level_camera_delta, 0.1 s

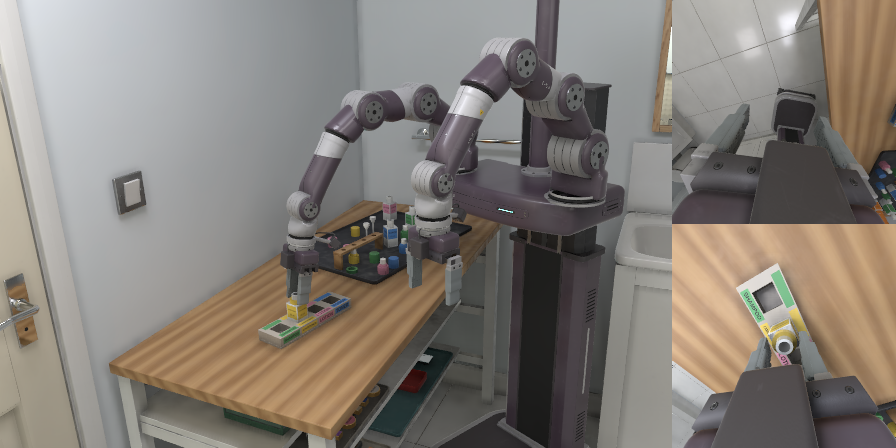R -127 654 1387, -13 99 -9, -55 0 84, 42. L 166 530 1127, 0 100 0, -58 0 82, 94. Base. Camera 742, -2 32 95, 100 5 0

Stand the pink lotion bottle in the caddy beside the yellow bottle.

R501479504500501500500 L500500500500500500500 B500500500
